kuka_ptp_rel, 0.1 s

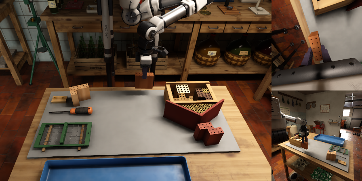R joints -82 110 88 141 76 76 -146, 538 50 143, 0 0 -100, 100 -4 0, 28. Torso joints 641. Base. Camera 1328 -45 754, -74 5 -67, 5 100 2

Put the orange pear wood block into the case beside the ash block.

PTP_REL {A1 -0.94, A2 -0.68, A3 -3.42, A4 -1.76, A5 -1.89, A6 3.29, A7 7.33}
GRIP(0.0)
SET_torso({t1 -0.8})
